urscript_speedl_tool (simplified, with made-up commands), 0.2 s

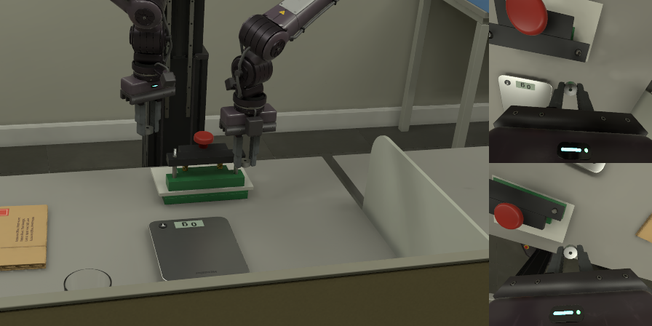R -162 763 1624, 0 100 0, -78 0 -62, 24. L 54 794 1555, 0 100 -1, 94 0 35, 23. Base. Camera 917, 3 46 89, 100 -7 0

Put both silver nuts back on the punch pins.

right: speedl(in_tool([0.216, -0.065, -0.003, 0.00, -0.01, -1.20]), a=5)
right: rq_move(254)
left: speedl(in_tool([0.163, 0.023, -0.117, 0.01, 0.03, -0.30]), a=5)
left: rq_move(254)
set_base([0.000, 0.000, 0.00])
